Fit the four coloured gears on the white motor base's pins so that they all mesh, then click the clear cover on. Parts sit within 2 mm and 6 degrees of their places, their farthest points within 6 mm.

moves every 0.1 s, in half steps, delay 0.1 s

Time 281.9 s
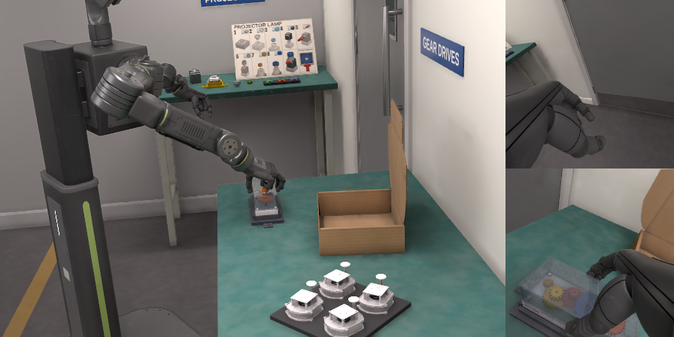C519 R496660673498592539600500507062t513501604i519576605m506575605r492536547l482535543e418581626 L446653846529591471430499428013t513479605i513442605m505463562r491466555l482467550e343617858

R502426484500502500500t500490499i501509499m500512500r500498505l500499503e467464506
R505420462t500495500i501506499r500499504l501499505e451482506
R507422444r500499504e445510505
R508432434r500500502e441548503
R510442437r500500502l500500501e447592502 Le500502500
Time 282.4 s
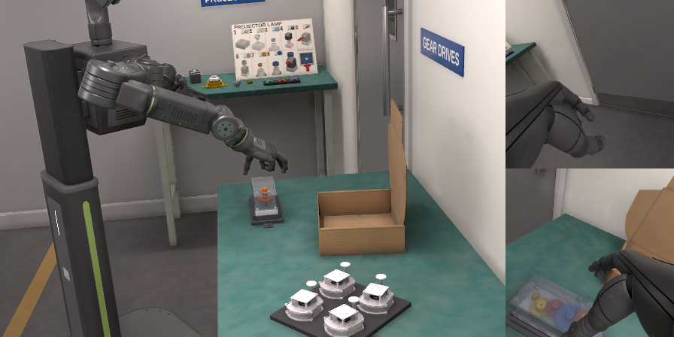C519 R497647667498592539600500506081t512490603i520588605m506589605r492534554l482533548e410575627 L446653846529591471430499428013t513479605i513442605m505463562r491466555l482467550e343616858

R507454446l500500501e461614503
R505466458e477606505
R501480474e493570505
Re498536504
hold
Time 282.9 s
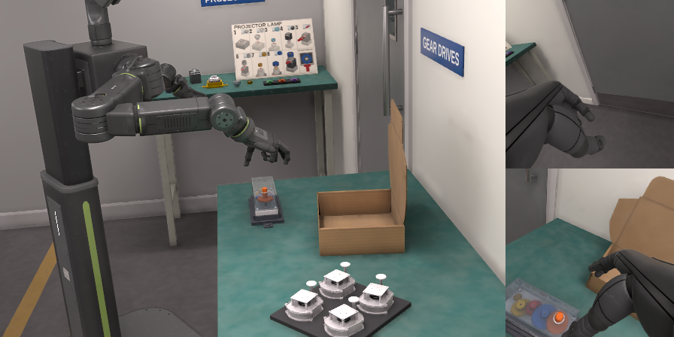C519 R498637656498592539600499507081t512490603i520588605m506589605r492534556l482533550e402595628 L446653846529591471430499428013t513479605i513442605m505463562r491466555l482467550e343617858

hold
hold
hold
hold
hold
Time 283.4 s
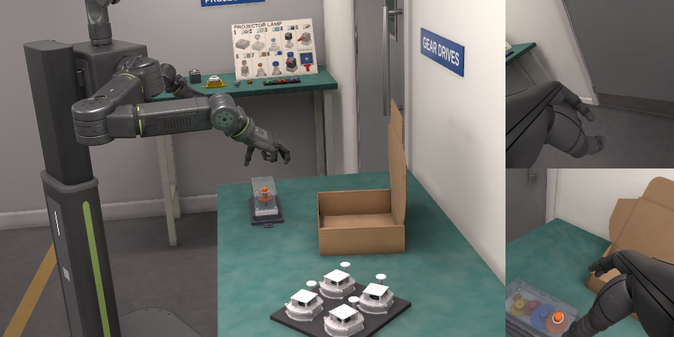C519 R498637656498592539600499507081t512490603i520588605m506589605r492534556l482533550e402596628 L446653846529591471430499428013t513479605i513442605m505463562r491466555l482467550e343616858

hold
hold
hold
hold
hold
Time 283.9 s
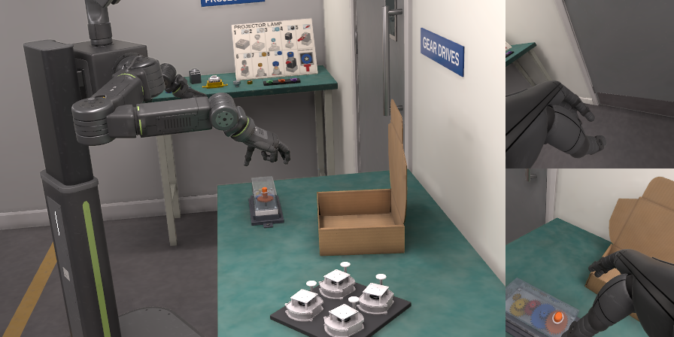C519 R498637656498592539600499507081t512490603i520588605m506589605r492534556l482533550e402596628 L446653846529591471430499428013t513479605i513442605m505463562r491466555l482467550e343616858

done
